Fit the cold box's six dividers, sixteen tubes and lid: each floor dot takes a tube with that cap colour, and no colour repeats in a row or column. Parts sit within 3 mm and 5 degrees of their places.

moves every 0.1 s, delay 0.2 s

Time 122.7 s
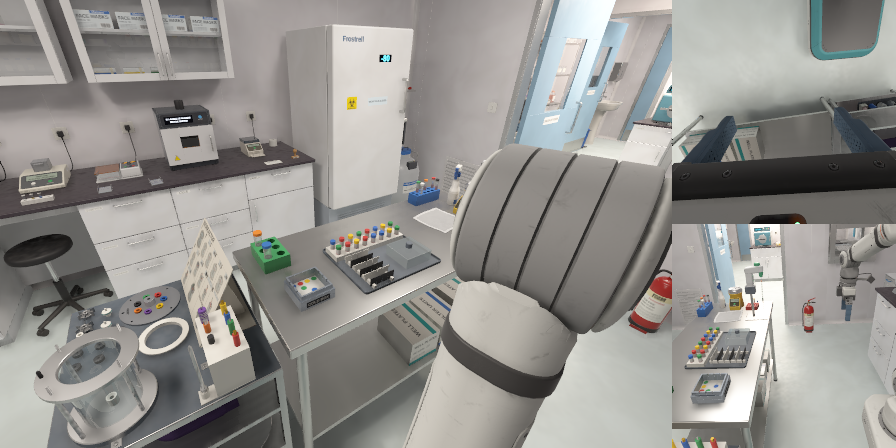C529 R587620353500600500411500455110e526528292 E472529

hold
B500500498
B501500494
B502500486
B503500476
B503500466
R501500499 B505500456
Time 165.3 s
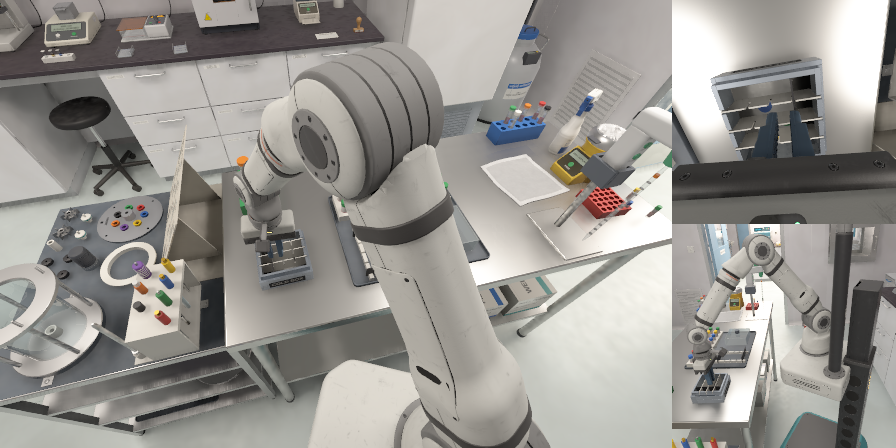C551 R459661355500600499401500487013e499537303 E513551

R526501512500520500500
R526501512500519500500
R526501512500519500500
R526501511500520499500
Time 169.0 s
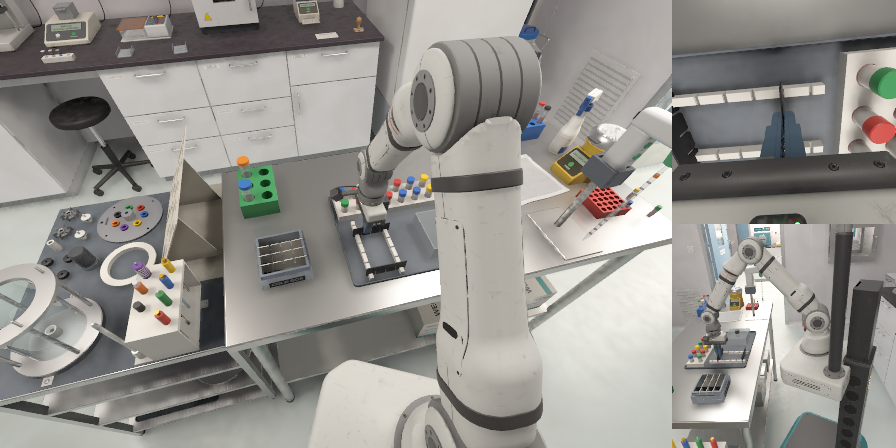C551 R516672379500600500479500598001e526542320 E513551

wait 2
R500495500
R500490500
R500481500
R499475499500499500500
R493469496500494500500
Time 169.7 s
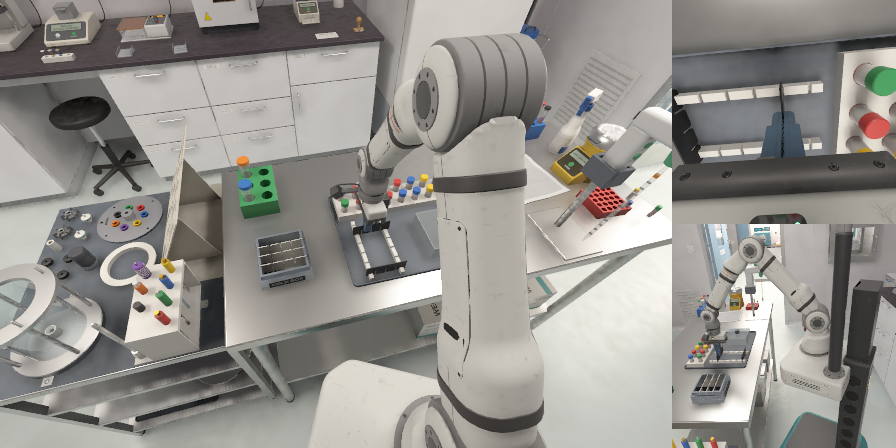C551 R516669379500600500479500598001e526541319 E513551

R486469493500488500500
R480477491500484500500
R478488489500482500500
R477496489500481500500
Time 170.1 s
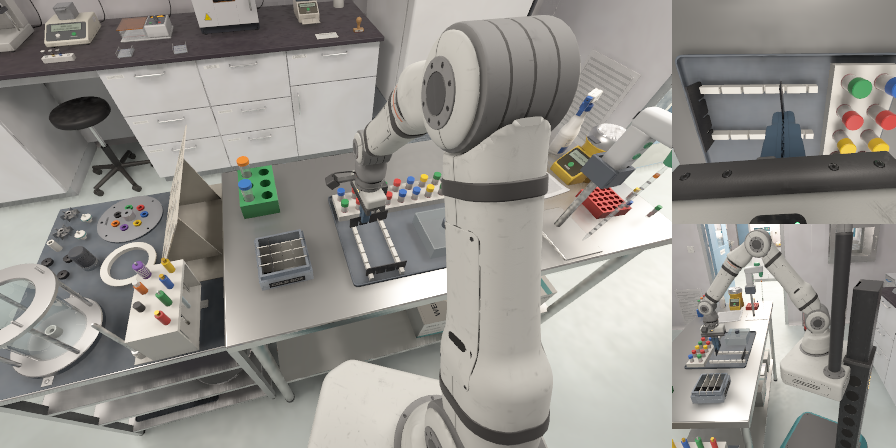C551 R511656377500600500465500594001e525534310 E513551

R477499489500480500500
R477501488500480500500
R476501488500480500500
R476501489500481500500
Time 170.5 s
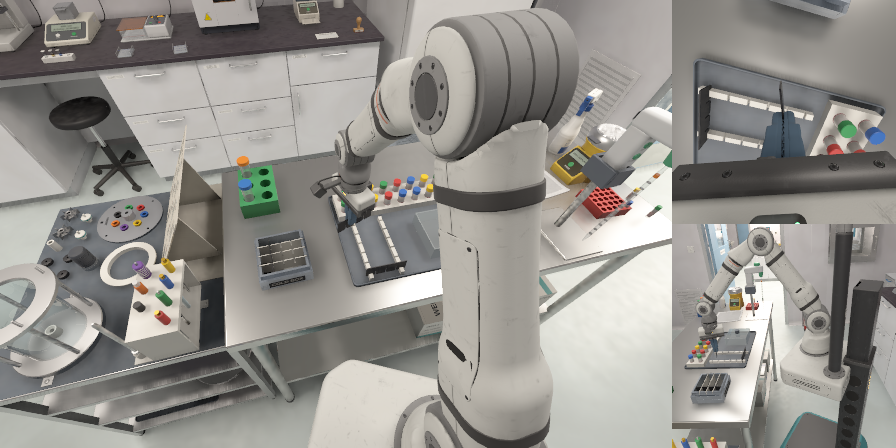C551 R502656373500600500441500580001e521533307 E513551

R477501489499481500500
R477501489499481500500
R477500489500480501500
R477500489500480501500
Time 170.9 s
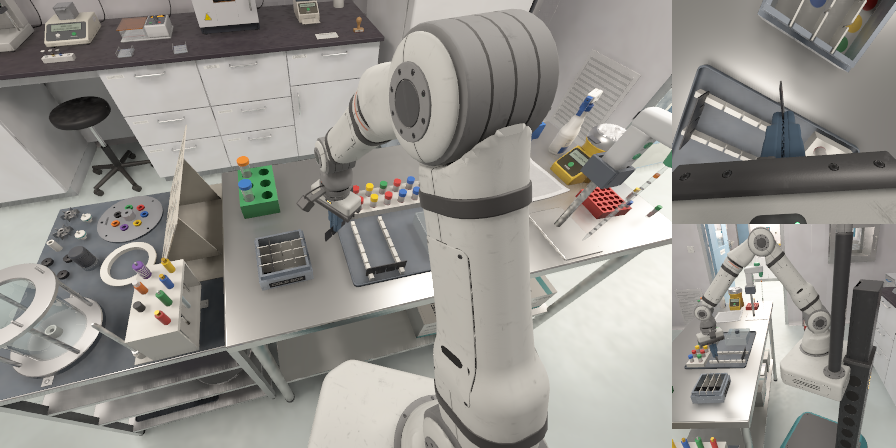C551 R492656368500600500421500561001e516533305 E513551

R477501489500481500500
R476501489500481500500
R476501489500480500500
R477500488500480500500
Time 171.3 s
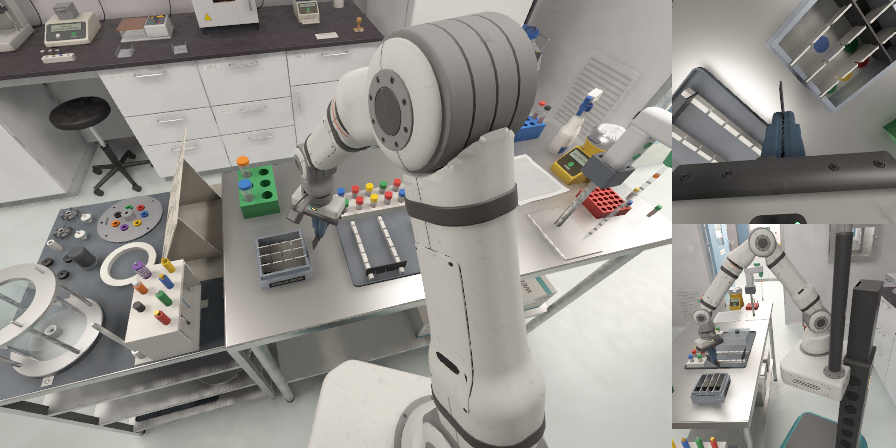C551 R484656365500600500408500540001e513533304 E513551

R477501488500481500500
R477501489500481500500
R477501489500481501500
R477500489499481501500
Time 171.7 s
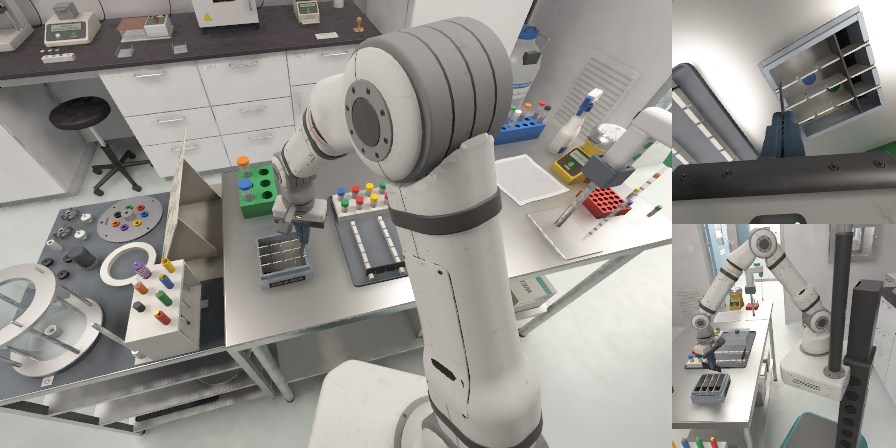C551 R473657360500600500400500510001e508533302 E513551

R477500489499481500500
R481500491500484500500
R485501493500487500500
R491500496500492500500
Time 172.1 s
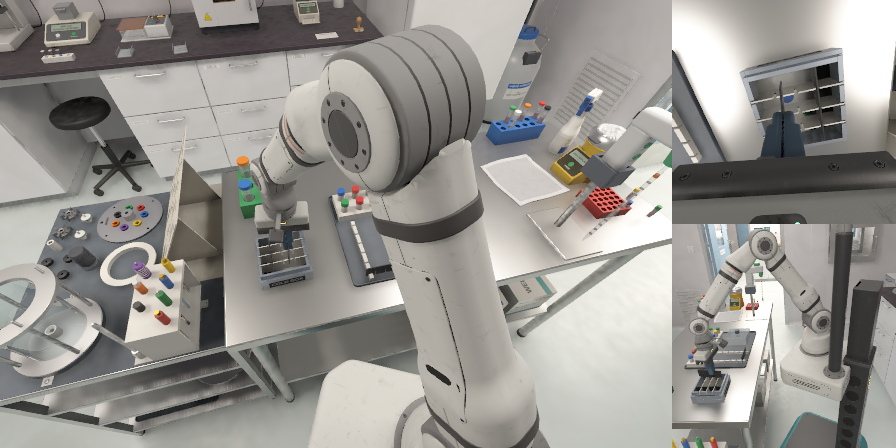C551 R464657356500600499401500486001e504534301 E513551

R495500498500496500500
hold
hold
hold
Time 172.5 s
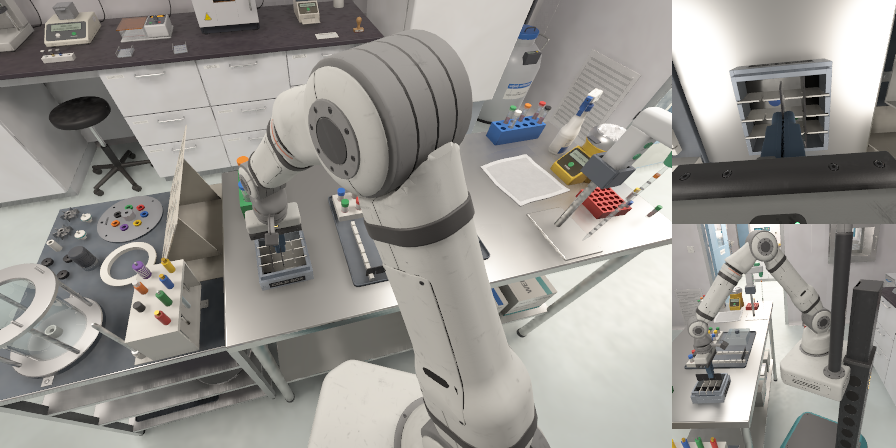C551 R461657354500600499403500476001e502535300 E513551

hold
R500503500
R500506500
R500509500
R500511500
R500514500
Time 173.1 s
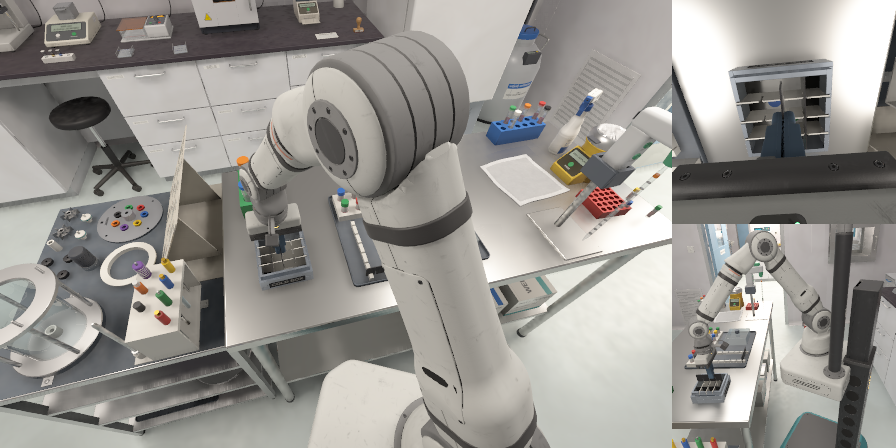C551 R461658354500600499403500476001e501535301 E513551

R500517500
R500517500
R500514500
R501510500
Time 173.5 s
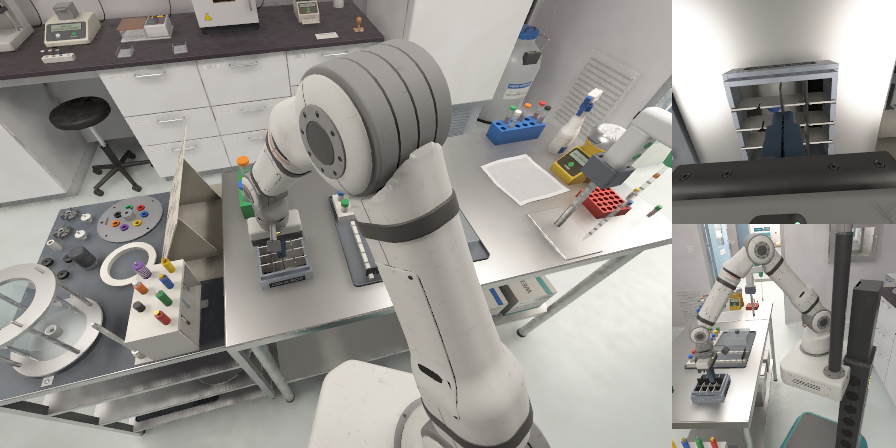C551 R461665354500600499403500476001e499538304 E513551

R500506500
R500503500
hold
hold
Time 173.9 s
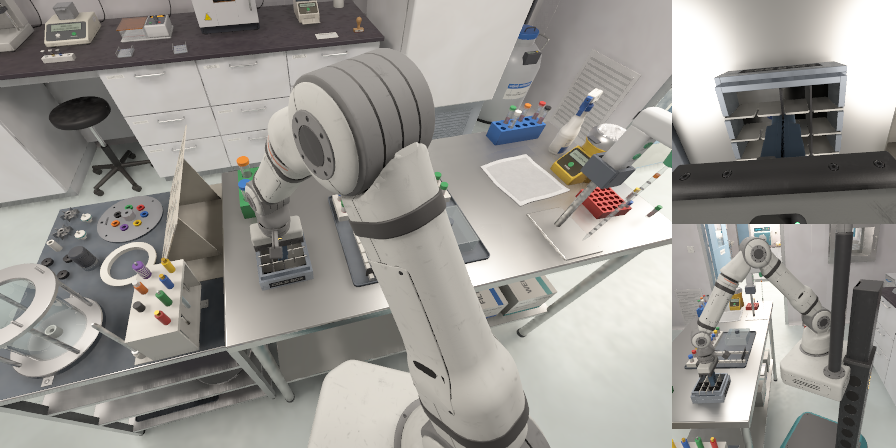C551 R461668354500600499403500476001e498540305 E513551

R500501500500500499512
hold
hold
hold
R500494500
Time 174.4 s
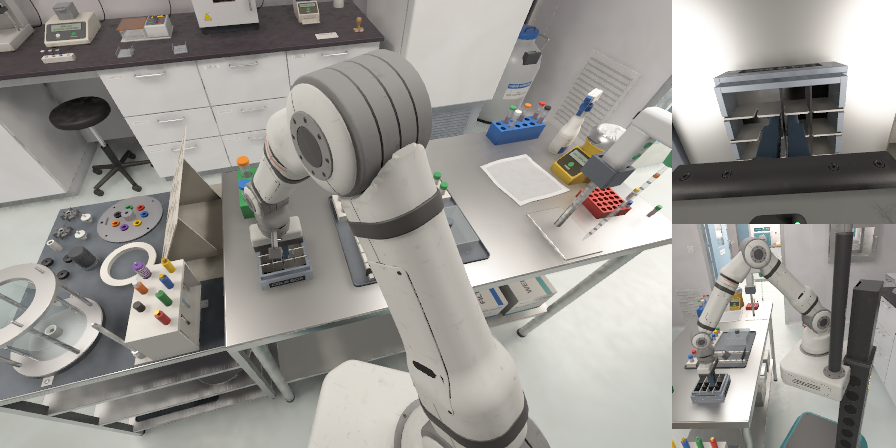C551 R461669354501600499403501476013e498540306 E513551

R500486500
R505481499500503501500
R513481498500509500500
R521487498500515500505
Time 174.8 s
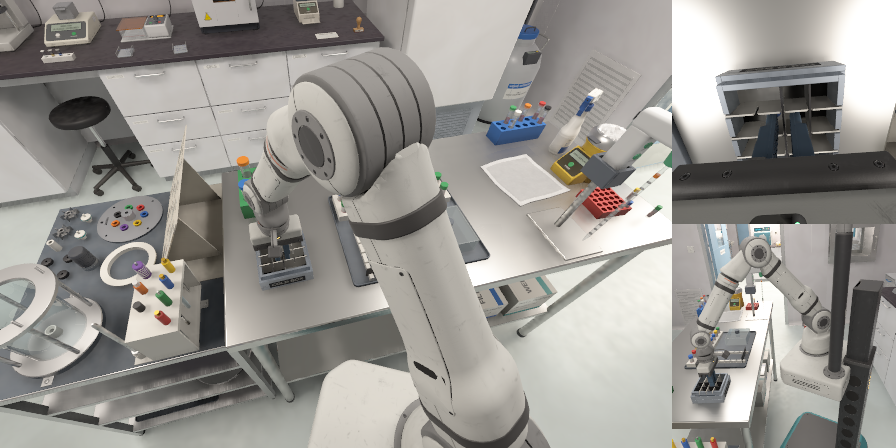C551 R461666354501600499403501476013e498539304 E513551

R525494498500518500500
R526499498500519500500
R526501498500520500500
R526501498500520500500
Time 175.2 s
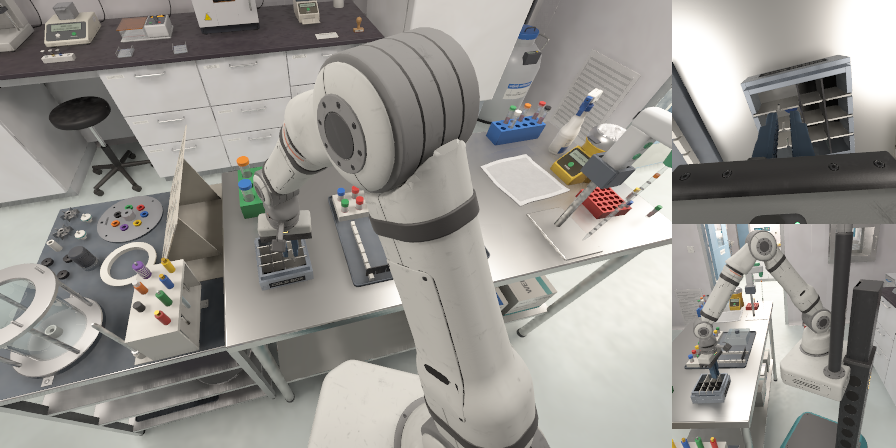C551 R470661354500600499400500497013e506534301 E513551

R527501497499519500500
R527501498499519499500
R526501498500519499500
R526501498500519500500
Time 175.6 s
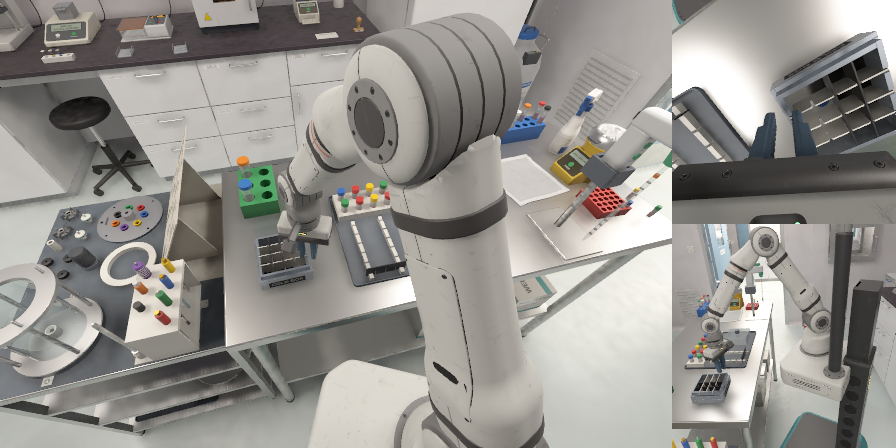C551 R480661352500600499403500525018e511531300 E513551

R526500498500519500500
R527500498500519500500
R526501498500519499500
R526501497500520499500
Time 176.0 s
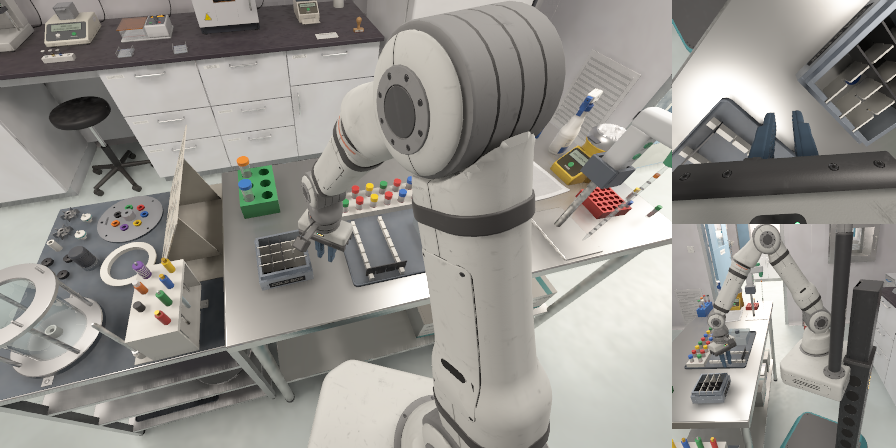C551 R491662351500600499414500550018e516530299 E513551

R526501497500520500500
R527501498500519500500
R527501498500519500500
R526501498500519499500
